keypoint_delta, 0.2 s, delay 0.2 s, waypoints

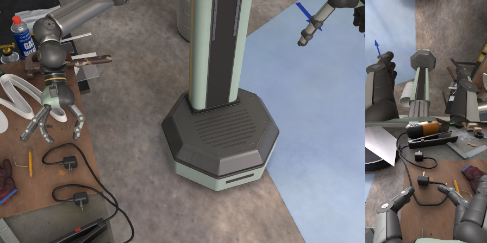R -332 964 714, 15 58 -80, -96 -11 -26, 49, tips 0 -35 145, 23 103 129, 0 33 147, -23 103 129. L 337 618 745, 0 100 0, -95 0 -31, 126, tips 0 76 145, 23 -74 147, 0 -74 147, -23 -74 147. Camera 1834, 0 78 62, 100 0 0

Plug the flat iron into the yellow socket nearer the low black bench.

R511522478505502501496501499t500500500i500500499m500501500r500500499 L500501500
